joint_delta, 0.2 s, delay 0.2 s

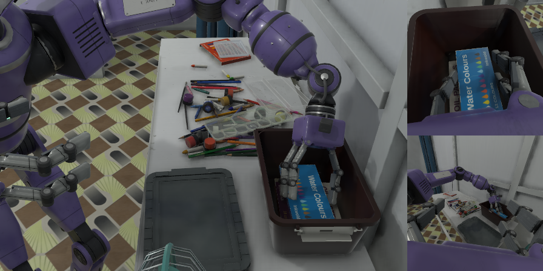R joints 66 48 13 114 -56 77 -19, 493 -69 365, -7 100 -7, 98 6 -17, 128. L joints -54 135 57 65 -12 51 -68, 702 348 75, 34 -57 -75, -72 -67 19, 86. Torso joints 368. Camera 960 -269 693, -55 59 -59, 73 68 0

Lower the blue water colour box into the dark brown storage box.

L455503516500535473448515
